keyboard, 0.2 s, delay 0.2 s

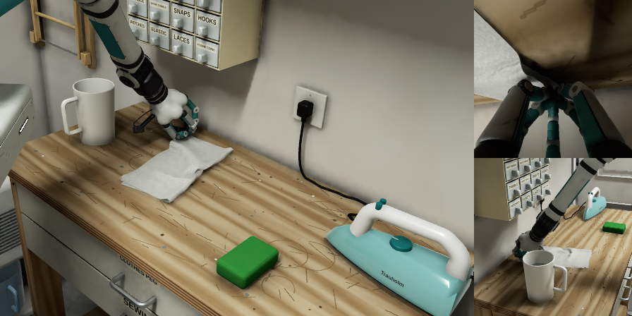R -87 647 1282, 51 78 36, 23 -53 82, 3, tips 0 -12 141, 9 -4 140, 5 6 139, -5 8 139, -3 -2 137. Camera 676, 3 49 87, 100 -7 0

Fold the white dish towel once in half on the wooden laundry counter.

> r2 w4 z28 thumb 0 -14 5 index 18 -6 7 middle 10 14 7 ring -10 14 8 little -16 -5 7
